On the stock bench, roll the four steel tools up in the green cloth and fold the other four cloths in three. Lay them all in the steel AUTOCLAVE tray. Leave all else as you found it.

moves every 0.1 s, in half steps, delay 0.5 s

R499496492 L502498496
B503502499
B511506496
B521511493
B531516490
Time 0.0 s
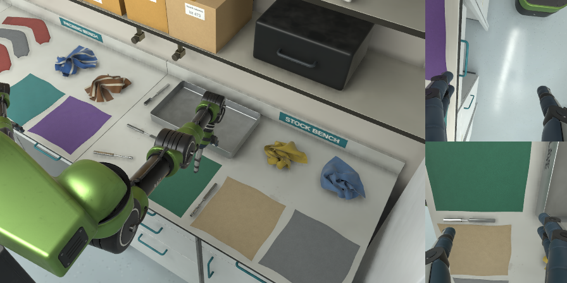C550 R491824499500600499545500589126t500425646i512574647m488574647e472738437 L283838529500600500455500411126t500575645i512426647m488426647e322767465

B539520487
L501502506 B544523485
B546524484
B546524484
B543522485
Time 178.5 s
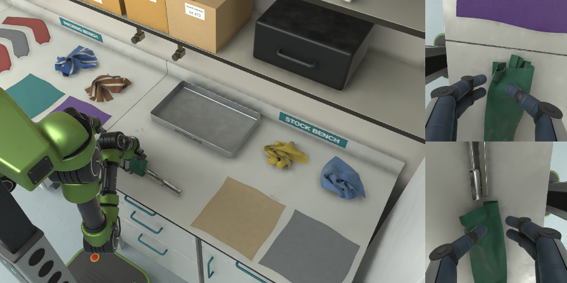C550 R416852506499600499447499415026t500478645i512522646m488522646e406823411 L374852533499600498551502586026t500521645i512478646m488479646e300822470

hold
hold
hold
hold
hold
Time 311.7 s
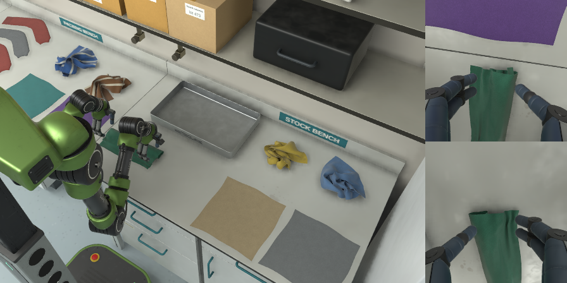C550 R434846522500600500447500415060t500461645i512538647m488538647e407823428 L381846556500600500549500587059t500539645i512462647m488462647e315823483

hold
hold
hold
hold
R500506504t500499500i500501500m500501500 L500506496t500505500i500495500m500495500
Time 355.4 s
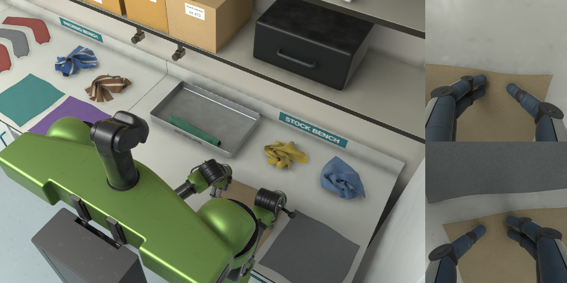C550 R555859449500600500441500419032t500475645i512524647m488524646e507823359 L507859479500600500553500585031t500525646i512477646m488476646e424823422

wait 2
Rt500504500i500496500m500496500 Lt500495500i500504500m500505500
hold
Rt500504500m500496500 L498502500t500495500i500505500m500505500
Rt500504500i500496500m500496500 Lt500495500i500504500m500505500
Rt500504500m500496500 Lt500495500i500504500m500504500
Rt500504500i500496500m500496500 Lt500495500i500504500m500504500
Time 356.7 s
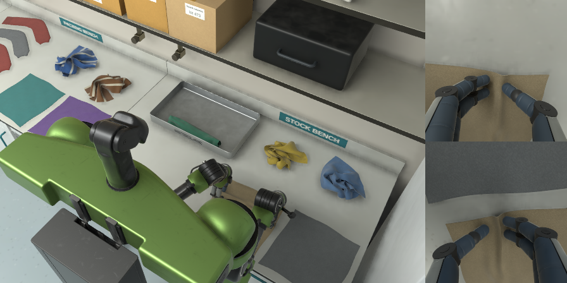C550 R555860449500600500441500419020t500481645i512518646m488518646e507823359 L507860479500600500553500585017t500517646i512482646m488484646e424823423

R500504498t500505500i500495500m500494500 Lt500494500i500505500m500505500
Rt500505500i500495500m500494500 L500504500t500494500m500505500
Rt500505500i500496500m500495500 Lt500494500i500504500m500505500
Rt500505500i500495500m500494500 Lt500495500i500505500m500505500
R500502498t500501500i500494500m500493500 L498504498t500498499i500505500m500506499
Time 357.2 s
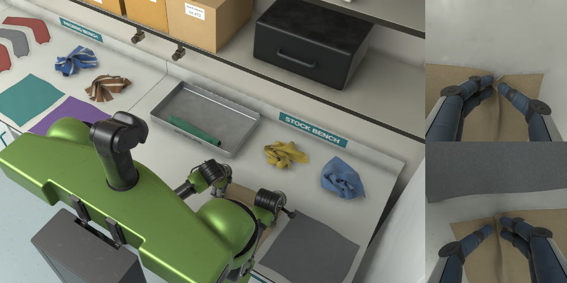C550 R555859449500600500441500419009t500487646i512513647m488513647e507823359 L507859479500600500553500585005t500510646i512488646m488488647e424823422

Rt500501499m500493499 Li500506500m500501499
R500504498i500493499m500498499 L498504498i500507499m500501499
Rt500505498i500497498m500496498 Lt500496499i500502499m500503499
Rt500513495i500492496m500490496 Lt500489495i500507497m500509497
R500502498t500520490i500487493m500484492 Lt500481490i500513493m500515493
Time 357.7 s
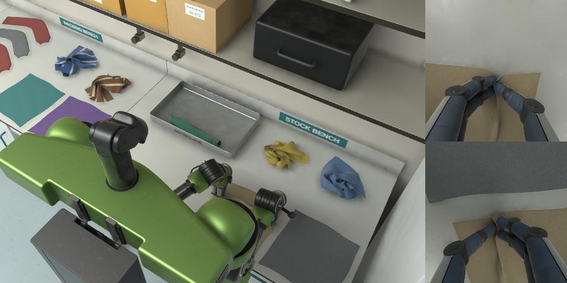C550 R555859449500600500441500419001t500490647i512509647m488508648e507823359 L507859479500600501553499585000t500505647i512492647m488491648e424823423

Rt500524487i500483491m500480490 Lt500477486i500517491m500519491
hold
Lt500480488
R498502498
hold
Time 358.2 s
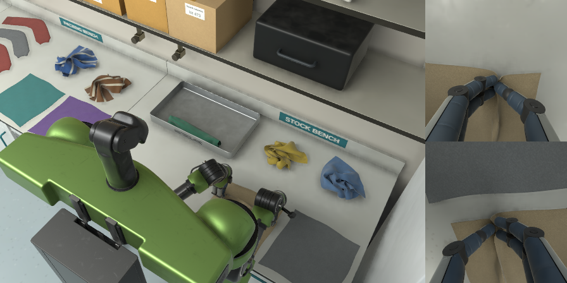C550 R555859449500600500441500419000t500490646i512506647m488506648e507823359 L507859479500600501553500585000t500505646i512494647m488493647e424823422

hold
L498504500
R500504498
hold
R500502498
hold
hold
hold
R500504498
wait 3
R500492498500502500500 L498492498
R498478498 L498480498
R498462498500504500500 L498462498
R498448498500504498500 L498448498
R498434498502504498500 L498432498502502498500m500513493
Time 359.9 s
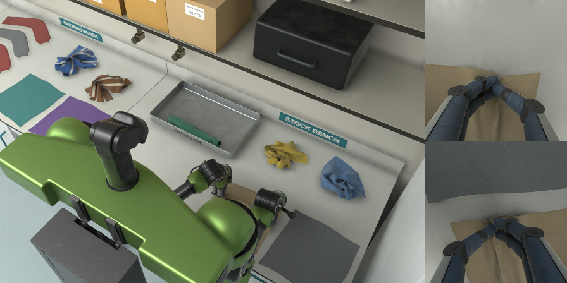C550 R555859449500600500441500419000t500491646i512505646m488505647e507823359 L507859479500600501553499585000t500502644i512495646m488494647e424823422

R498424498506502495500 L498424498506502495500
R500416498508502495500 L500416500508500495500
R500412500509500493500 L500414500510500495500
R500410502509500493500 L500412502509500493500
R500410504511500493500 L500412502511500493500
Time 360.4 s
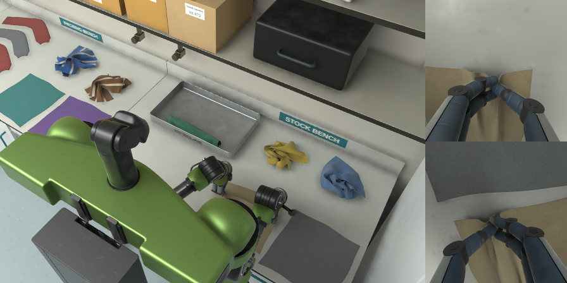C550 R555853449500600500439501420000t500492645i512505646m488503647e508823361 L507853479500600501553499585000t500502644i512495646m488497646e425822423

R503412506513500493500 L503410506513500493500
R505412508515500490500 L505410510515500492500
R507414513515500490500 L508412515515500490500
R512414519515500488500 L510416519515500490500
R515418525517500488500 L515418525517500488500
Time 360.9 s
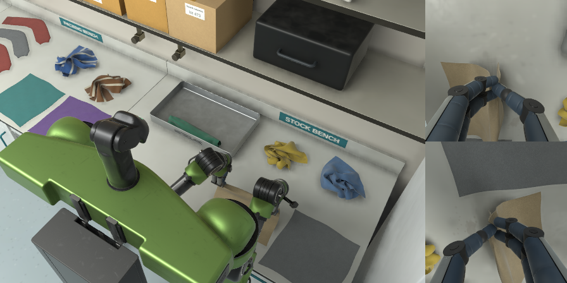C550 R555837449504600506439507421000t500492645i512505646m488503647e509823363 L507838479504600506554493584000t500502644i512495646m488497646e427822424

R517420528517500488500 L517420528517500488500
R519424532517500488500 L521426532519500488500
R522430536517500490500 L522432536517500490500
R524442538515500490500 L524442540515500490500
R524452538513500493500 L522452540513500493500
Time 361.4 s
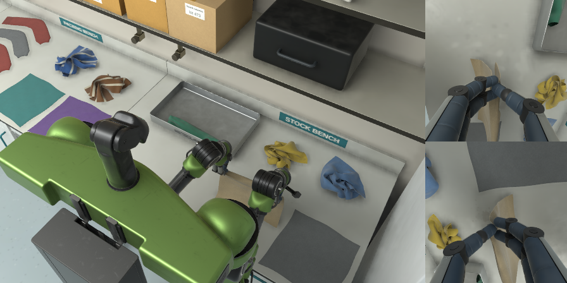C550 R557820452511598516440519422000t500492645i512505646m488503647e511823368 L509820482510598516553481583000t500502644i512495646m488497646e432821426

R522464534511500493500 L520464534511500493500
R517474528509500493500 L515474529510500495500
R510484517 L510484517
L505492508504500498500
L500496502
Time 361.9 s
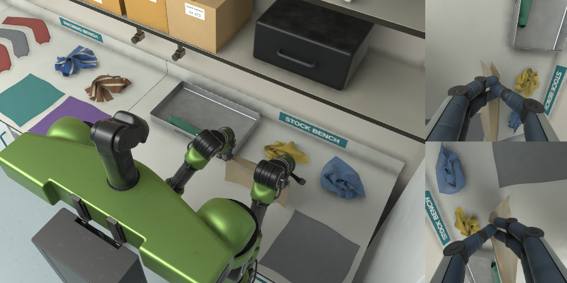C550 R561807459517595527442532425000t500492645i512505646m488503647e515821376 L514807490517595526551468580000t500502644i512495646m488497646e439819430

hold
hold
hold
hold
L498498498
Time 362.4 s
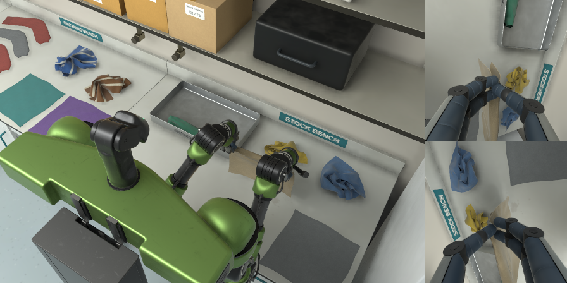C550 R564803464520593531443537427000t500492645i512505646m488503647e517820380 L517803494520593531550463578000t500502644i512495646m488497646e443817433

hold
hold
hold
hold
hold
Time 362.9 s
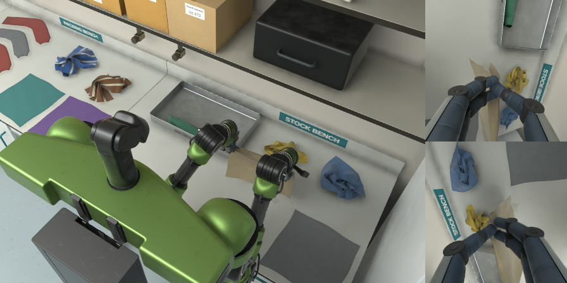C550 R564803464521593531443537427000t500492645i512505646m488503647e517820380 L517803495520593531550463578000t500502644i512495646m488497646e442817433

hold
hold
hold
hold
hold
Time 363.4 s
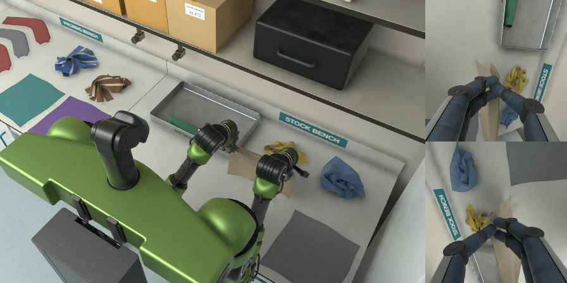C550 R564803464521593531443537427000t500492645i512505646m488503647e517820380 L517803495520593531550463578000t500502644i512495646m488497646e442817433

hold
hold
hold
hold
hold
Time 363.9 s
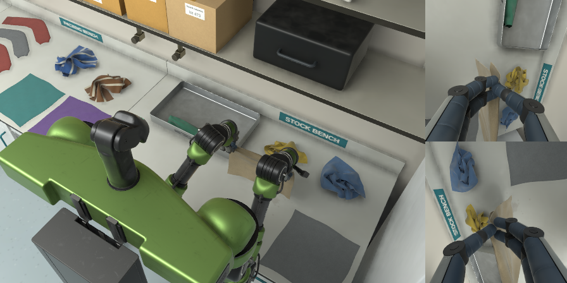C550 R564803464521593531443537427000t500492645i512505646m488503647e517820380 L517803495520593531550463578000t500502644i512495646m488497646e442817433

hold
B500506500
B500516500
B500530500
R488496505 B500542500
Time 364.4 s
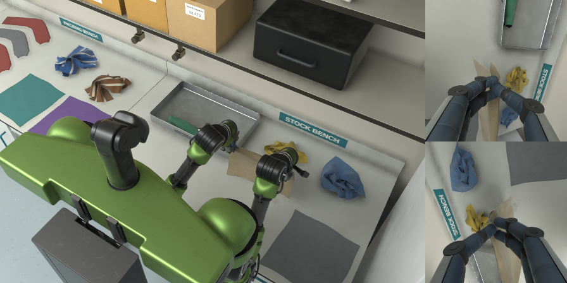C550 R564803464521593531443537427000t500492645i512505646m488503647e517820380 L517803495520593531550463578000t500502644i512495646m488497646e442817433

B500552500
B500559500
B500563500
B500565500
B500564500
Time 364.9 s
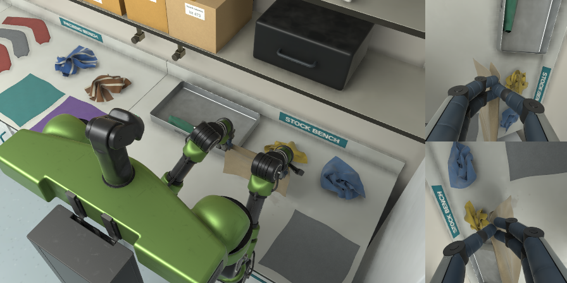C550 R559803468520593531443537427000t500492645i512505646m488503647e512820384 L511803498519593532550463578000t500502644i512495646m488497646e437817436

B500561500
B500554500
B500545500
B500535500
B500523500
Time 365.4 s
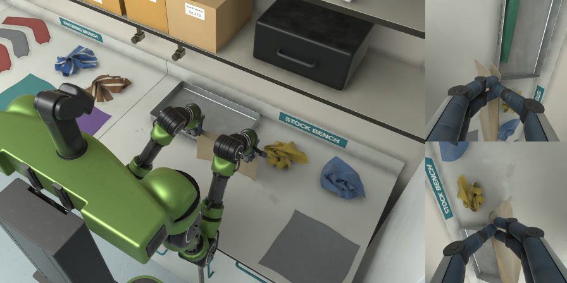C550 R530803486521593531443537427000t500492645i512505646m488503647e486820400 L482803516520593531550463578000t500502644i512495646m488497646e411817452

hold
hold
hold
B500501500
hold
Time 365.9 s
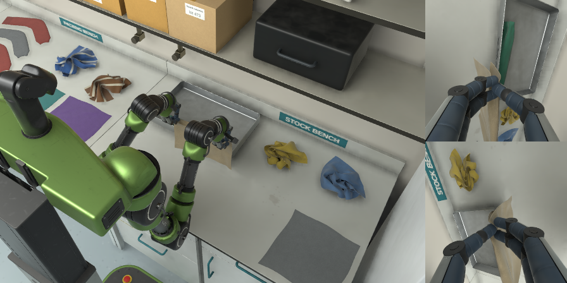C550 R509802499521593531443537427000t500492645i512505646m488503647e464820414 L461803530520593531550463578000t500502644i512495646m488497646e389817467

R491496507 L490498505
R491496513502500498500 L491496513502500498500
R498494520504500498500 L498494520504500498500
R501494532506498495500 L501492534506500495500
R503492546508498495500 L503492546508498495500
